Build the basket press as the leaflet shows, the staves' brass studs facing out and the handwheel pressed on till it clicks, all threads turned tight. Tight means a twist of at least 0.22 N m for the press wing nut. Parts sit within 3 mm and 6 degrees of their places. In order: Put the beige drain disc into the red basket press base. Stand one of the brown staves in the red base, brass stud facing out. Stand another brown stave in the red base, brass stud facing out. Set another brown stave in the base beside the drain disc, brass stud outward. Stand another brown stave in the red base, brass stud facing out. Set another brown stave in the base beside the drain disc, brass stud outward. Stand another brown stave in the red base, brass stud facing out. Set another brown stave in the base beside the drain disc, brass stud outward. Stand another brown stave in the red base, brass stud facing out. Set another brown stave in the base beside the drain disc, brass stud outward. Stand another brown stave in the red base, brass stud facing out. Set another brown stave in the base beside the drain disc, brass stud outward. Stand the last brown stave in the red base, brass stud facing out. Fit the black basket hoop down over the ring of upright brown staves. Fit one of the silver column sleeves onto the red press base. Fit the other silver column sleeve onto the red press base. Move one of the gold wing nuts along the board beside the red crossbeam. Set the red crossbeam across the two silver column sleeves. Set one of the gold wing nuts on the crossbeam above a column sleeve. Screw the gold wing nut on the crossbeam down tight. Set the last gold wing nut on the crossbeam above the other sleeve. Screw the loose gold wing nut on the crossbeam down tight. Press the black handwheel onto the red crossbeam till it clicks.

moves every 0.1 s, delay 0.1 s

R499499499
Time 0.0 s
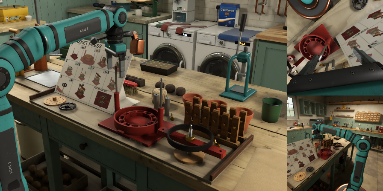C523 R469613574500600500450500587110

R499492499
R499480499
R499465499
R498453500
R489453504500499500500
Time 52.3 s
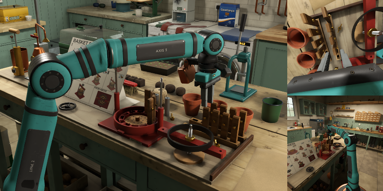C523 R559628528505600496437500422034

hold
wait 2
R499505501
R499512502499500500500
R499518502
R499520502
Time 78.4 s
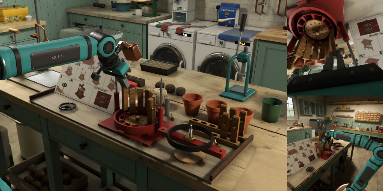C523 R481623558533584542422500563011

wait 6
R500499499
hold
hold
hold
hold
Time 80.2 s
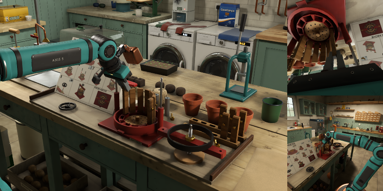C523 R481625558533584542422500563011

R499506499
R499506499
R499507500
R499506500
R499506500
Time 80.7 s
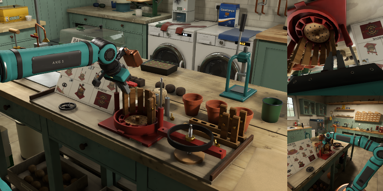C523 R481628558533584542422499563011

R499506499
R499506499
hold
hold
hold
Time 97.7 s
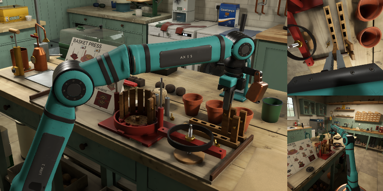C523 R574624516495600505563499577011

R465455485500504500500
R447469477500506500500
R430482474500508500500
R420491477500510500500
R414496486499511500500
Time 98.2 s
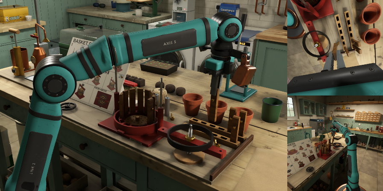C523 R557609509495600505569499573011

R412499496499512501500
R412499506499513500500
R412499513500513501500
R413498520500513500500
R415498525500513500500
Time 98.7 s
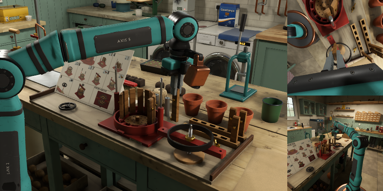C523 R520609510496600505581500558011

R417499532500513500500
R421499539501513501500
R427500549501512501500
R435501556501511501500
R445508558500509501500
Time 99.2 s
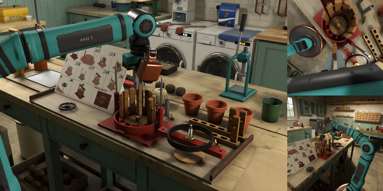C523 R492609523498600506589500545011

R455517553501507501500
R470530539501505501500
R482538524501503500500
R492537511
R497530504
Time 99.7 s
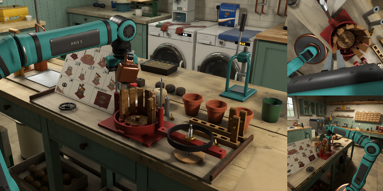C523 R478619540497600506593500537011

R498518501
hold
hold
hold
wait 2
R500499499
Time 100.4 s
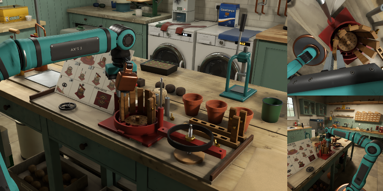C523 R477625541498600506593500537011

R501499498
hold
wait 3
R499500499500501500500
R499502499
R499504499
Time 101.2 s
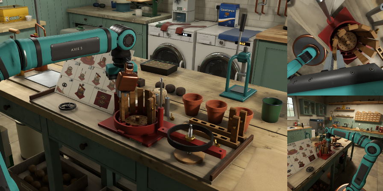C523 R478625540498600506593500537011

R499505499500501500500
R499505500
R499505500
R499505500
R499506499
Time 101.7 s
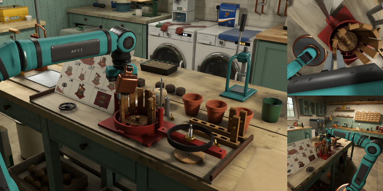C523 R477628540498600506594500535011

R499506499
R499506499
R499506499
R499505499
R499504499
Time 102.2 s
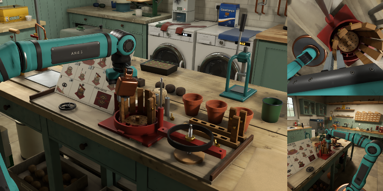C523 R477630540498600506594500535011

hold
hold
hold
R499499500
hold
hold
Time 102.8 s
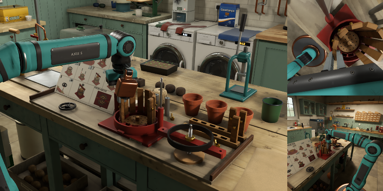C523 R477631540498600506594500535011

R499499499
hold
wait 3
R499499500500500500511
hold
hold
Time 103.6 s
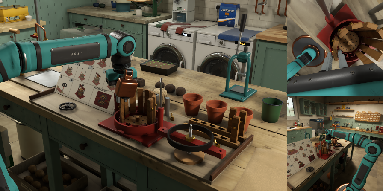C523 R477631540498600506594500535022

hold
R499496499
R500487499
R502476500
R509465502499498500500
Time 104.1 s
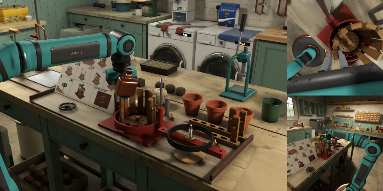C523 R477629540498600506594500535022

R520461504497495499500
R541467509496491498500
R560478512494488497512
R577489512493485496500
R586496508492483496500
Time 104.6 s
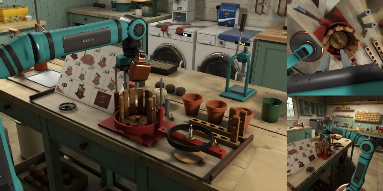C523 R490617543499600502590500544034

R590499502492481495500
R591500497491480494500
R591500493492480493500
R591501490492481492500
R591501487494483493500
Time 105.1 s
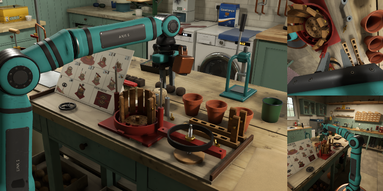C523 R526617544507599491575501566034

R592500484494485493500
R591500480496489495500
R590501476497493496500
R586503470
R580507467
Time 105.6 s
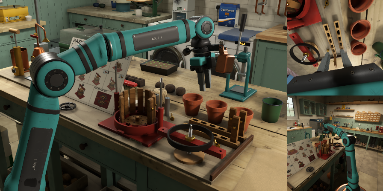C523 R562617538515598487563500578034

R565517469
R548526474
R528528484
R513524492
R504515497
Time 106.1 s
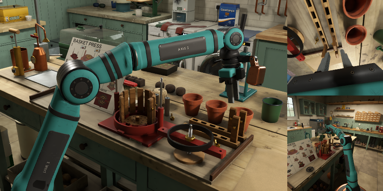C523 R584625527516598487563500578034

hold
hold
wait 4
R498498501
hold
hold
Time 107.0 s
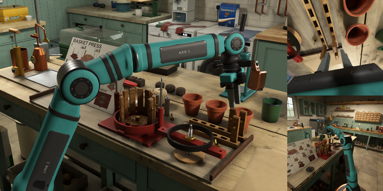C523 R585628527516598487563500578034

R498499501
hold
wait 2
R498505499
R498512499501499500500
R498518499
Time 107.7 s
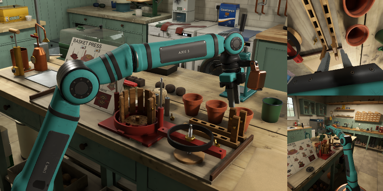C523 R584629527516598487563500578034

R499519500
R499517500
R499513500500500500466
hold
hold
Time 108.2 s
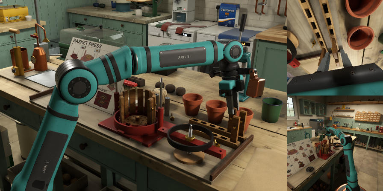C523 R584636527516598488562500578030

hold
R499498500
R499489500
R499477500
R497457499
R494443496
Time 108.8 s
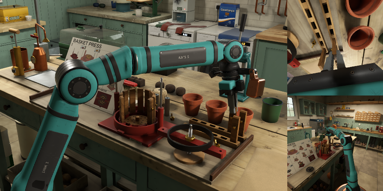C523 R584634527516598488562500578011

R485436490
R473438482
R457453471
R444469464
R432484463
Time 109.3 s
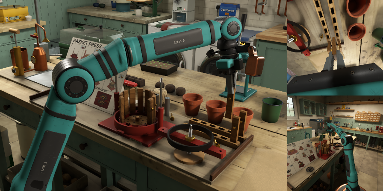C523 R578613523516598488562499578011

R424493468
R418497477
R414499486
R413499494
R413499500
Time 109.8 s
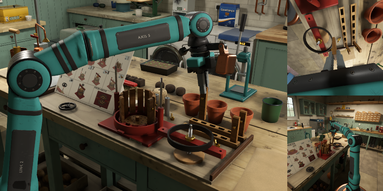C523 R549609511517598488562499578011

R413499506
R414498511
R415499518
R418499525
R423500536
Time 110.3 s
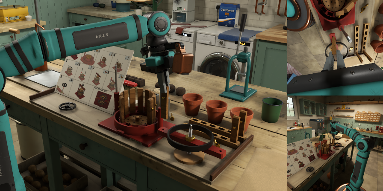C523 R515609513517598487562499578011

R429502544
R439509546500500501500
R450518542
R466531530
R480539518
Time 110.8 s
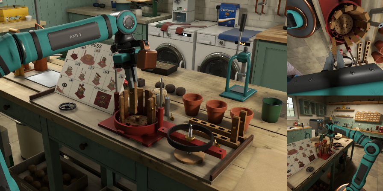C523 R488612528517598487562500578011

R491537508
R496529503
R498516501
R499507500
hold
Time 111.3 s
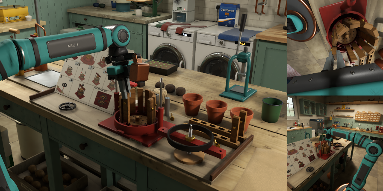C523 R483625533516598487562500578011

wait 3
R499499499
hold
R500499498
R500499499
hold
hold
R499499499
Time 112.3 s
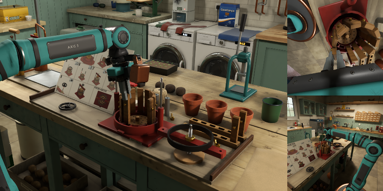C523 R483625533516598487562500578011

R499501498
R499503498
R499505498500501500500
R499506499
R499506499
R499506499
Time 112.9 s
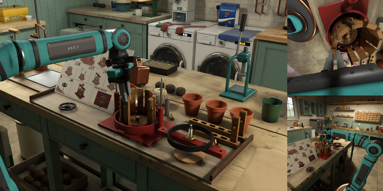C523 R483627533516598487563500578011

R499506499
R499506499
R499505500
R499505500
R499505500
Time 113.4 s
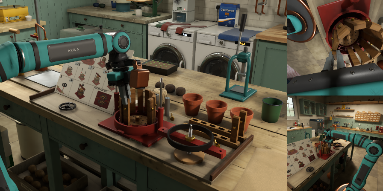C523 R483630533516598487563500578011

R499506499
hold
hold
R499499499
hold
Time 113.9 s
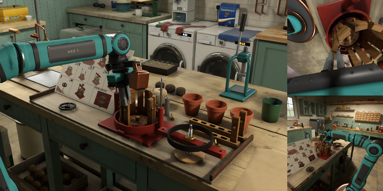C523 R483631533516598487563500578011

hold
hold
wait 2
R500499500500500500511
hold
hold
